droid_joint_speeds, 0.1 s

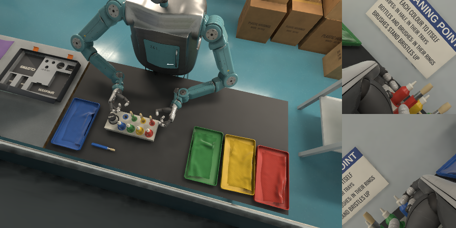R joints 39 54 -82 115 112 51 22, 480 -127 107, 53 85 -5, 85 -53 7, 20, tips 17 23 107, 17 71 108, 6 44 74. L joints 20 36 -60 109 111 38 11, 480 58 85, 52 -86 0, -86 -52 3, 20, tips 17 -23 107, 17 -71 107, 6 -44 74. Torso joints 284. Base. Camera 803 213 1003, -38 -8 -92, -25 97 2

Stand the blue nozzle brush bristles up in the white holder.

[0.25, 0.45, 0.04, -0.02, -0.36, -0.54, 0.19, 0.79, 0.000, 0.000, 0.000, 0.000, 0.000, 0.000, 0.000, 0.000, 0.000, -0.03, 0.34, -0.03, 0.24, -0.01, -0.04, 0.16, 0.79, 0.000, 0.000, 0.000, 0.000, 0.000, 0.000, 0.000, 0.000, 0.000, 0.002, 0.000, 0.000, 0.00]
